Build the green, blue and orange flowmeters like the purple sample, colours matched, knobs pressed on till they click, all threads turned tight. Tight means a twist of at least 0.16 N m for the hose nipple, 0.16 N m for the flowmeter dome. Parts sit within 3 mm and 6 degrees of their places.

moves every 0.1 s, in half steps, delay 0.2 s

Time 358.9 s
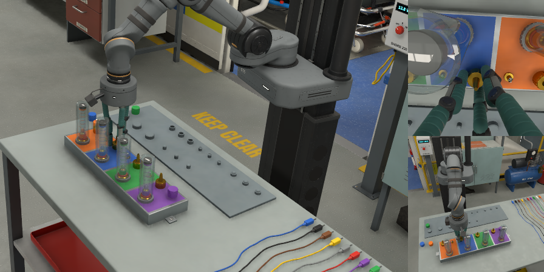C529 R463729638500600499405500533025e503619660

R502500501502588501500
R502500501502542501500
hold
hold
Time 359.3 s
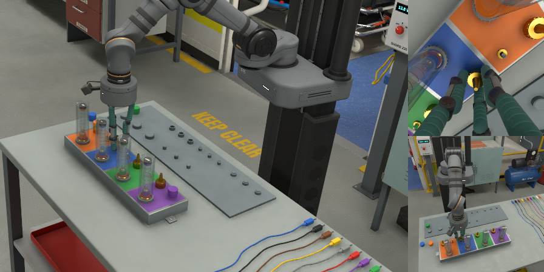C529 R463729638499600499442500582025e505619659

R502500501502500501510
R502500501502500501508
hold
hold
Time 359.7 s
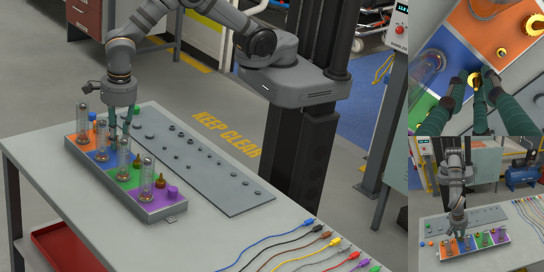C529 R463729638499600500443500582029e505619659

R498500499500492500500
R498500499500452500500
R500500500500410500500
R499498502500390500500
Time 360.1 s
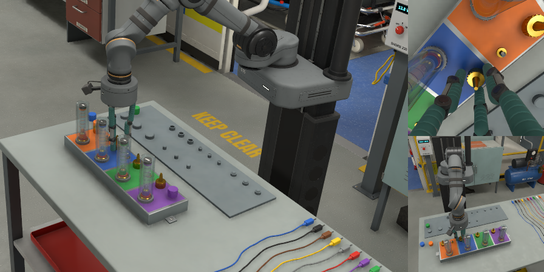C529 R463729637499600500431500572033e504619659

R499498502500386500500
R498500499500388500500
R500500500501388498500
R500500500501388498500
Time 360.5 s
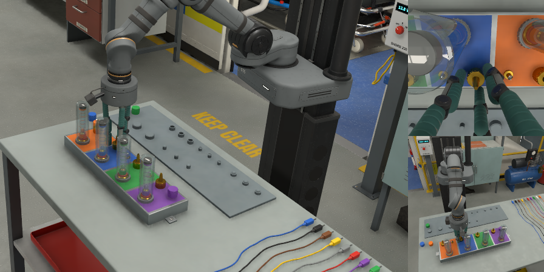C529 R463729638499600500400499495033e503618660

R500500500500386500500
R500500500500388500500
R500500500500388500500
R500500500501388498500
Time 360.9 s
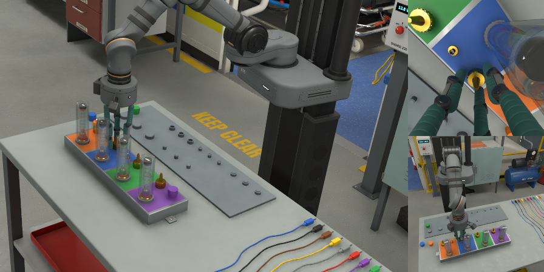C529 R463729638499600500439500421033e502617661

R500500500501388498500
R500500500499388497500
R499500502499388497500
R499500502500386500500
